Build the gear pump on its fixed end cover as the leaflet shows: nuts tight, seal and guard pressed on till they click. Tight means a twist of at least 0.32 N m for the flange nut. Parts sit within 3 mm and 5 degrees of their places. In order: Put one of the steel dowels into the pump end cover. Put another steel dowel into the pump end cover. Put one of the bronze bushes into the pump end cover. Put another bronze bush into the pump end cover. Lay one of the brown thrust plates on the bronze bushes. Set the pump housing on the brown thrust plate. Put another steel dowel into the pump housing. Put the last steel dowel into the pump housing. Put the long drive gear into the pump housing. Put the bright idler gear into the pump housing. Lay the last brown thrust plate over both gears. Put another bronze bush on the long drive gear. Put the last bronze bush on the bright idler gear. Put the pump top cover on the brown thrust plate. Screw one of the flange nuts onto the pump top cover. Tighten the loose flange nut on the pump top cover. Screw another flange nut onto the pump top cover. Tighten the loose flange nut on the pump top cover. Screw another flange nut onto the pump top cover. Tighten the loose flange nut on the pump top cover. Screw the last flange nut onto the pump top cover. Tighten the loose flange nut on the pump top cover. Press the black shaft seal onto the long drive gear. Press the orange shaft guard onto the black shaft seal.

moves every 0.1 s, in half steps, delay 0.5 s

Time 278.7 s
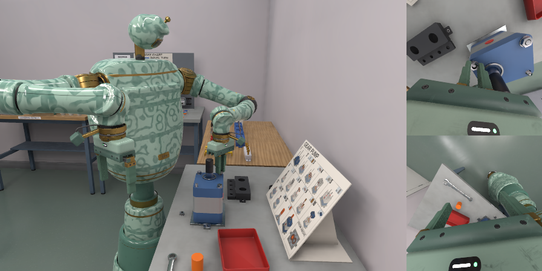C516 R443587418500600500424500565110e371529418 L517618512499600499418499443016e551564575

L500500500498604499500
L500500500500606500500e490520502
L500500500500606500500
L500500500498604499500
L500500500498604499500e488520502
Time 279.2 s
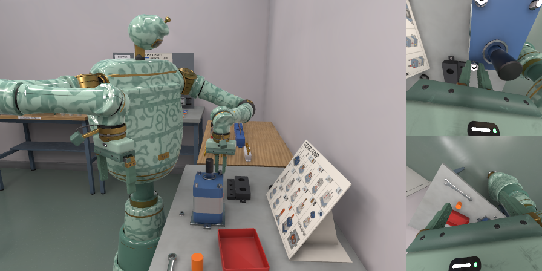C516 R443587418500600500424500565110e371529418 L517618512499600500408499539016e549569576

L498500499498606499500
L498500499498606499500
L498500499500604500500e487524501
L498500499499604502500
L498500499499606502500
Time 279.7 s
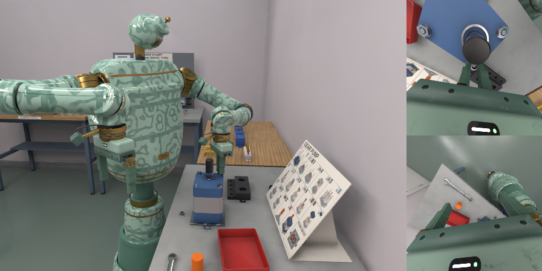C516 R443587418500600500424500565110e371529418 L517618512499600500484500599016e546574576

L498500499498606499500e484524502
L498500499497604501500
L498500499499604502500
L498500499500606500500e491510501
L498500499500598500510
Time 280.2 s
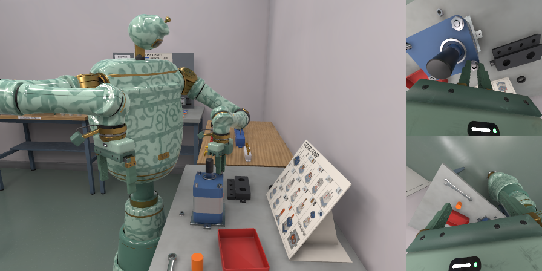C516 R443587418500600500424500565110e371529418 L517618512499600500575500566016e543579576

L498500499499560502500
hold
L500500500500502500500
hold
hold
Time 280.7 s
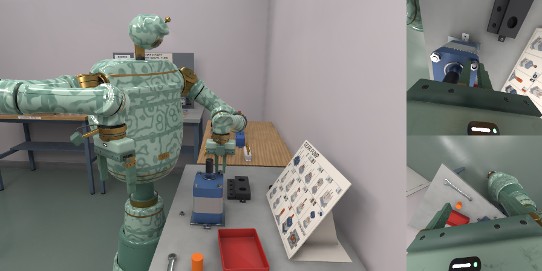C516 R443587418500600500424500565110e371528418 L517618512500600500596500473016e540584577

L500500500500456500500
L499500502500410500500
L499498502500396500500e517480501
L499498502500396500500
L500500500500394500500
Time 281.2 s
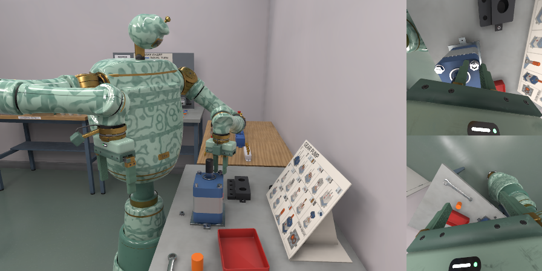C516 R443587418500600500424500565110e371528418 L517618511499600500590501456026e539584577

L500498500500394500500e511480500
L501498503500394500500
L501500503500396500500
L500500500500396500500e510484498
L500498500502396501500
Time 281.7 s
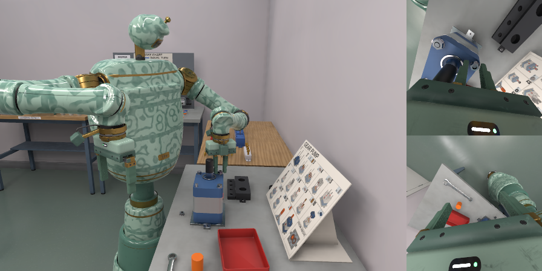C516 R443587418500600500424500565110e371529418 L517619511499600500588501547026e544578577

L497498501502394501500
L500498500500394500500e509484499
L500500500500396500500
L499500502500396500500
L499500502500394500500
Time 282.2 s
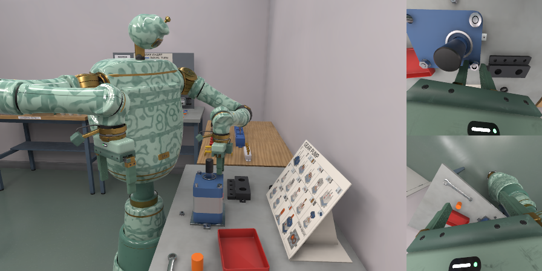C516 R443587418500600500424500565110e371529418 L517618512499600500508500600026e547573576

L500498500500394500500e505488498
L500498500500396500500
L498500499500396500500
L500500500500396500500
L500498500499394502500e504488500
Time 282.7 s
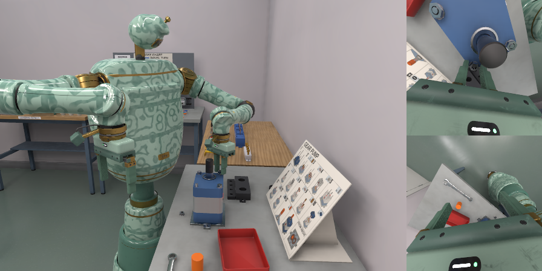C516 R443587418500600500424500565110e371529418 L516619512499600499420500560026e549568576

L500498500499394502500
L500498500500396500500
L500500500500396500500
L500500500500394500500e504490500
L500498500500394500500
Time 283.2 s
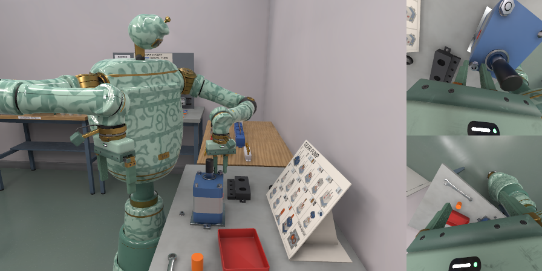C516 R443587418500600500424500565110e371529418 L517618511499600499407499464026e551564575

L499498502500404500500
L499500502500440500500
hold
hold
L500498500500500500474
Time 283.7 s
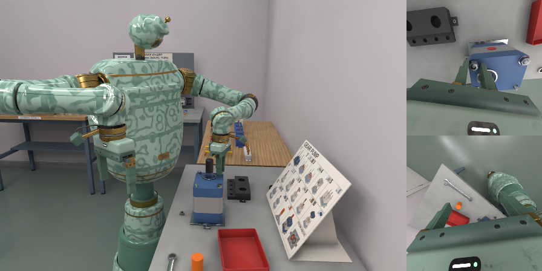C516 R443587418500600500424500565110e371529418 L517618511499600500481499402026e552560574

hold
hold
hold
hold
hold
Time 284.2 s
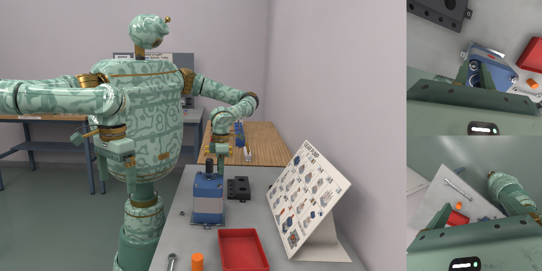C516 R443587418500600500424500565110e371529418 L517618511499600500508500400021e553559574

L500500500497546501500
L500500500497590501500e493518506
L500500500500604500500
L498500499500604500500
L498500499500606500500e495518502
L498500499500606500500
L498500499500606500500
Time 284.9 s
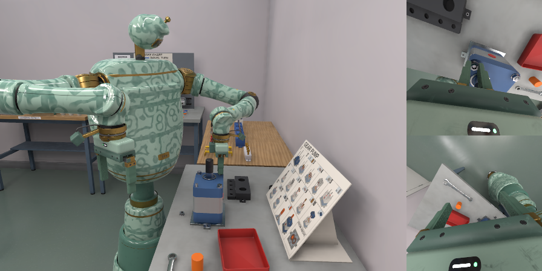C516 R443587418500600500424500565110e371529418 L517618511499600499484499401016e552560575

L500500500500604500500
L500500500500604500500e491520505
L500500500500606500500
L500500500500606500500
L500500500500604500500
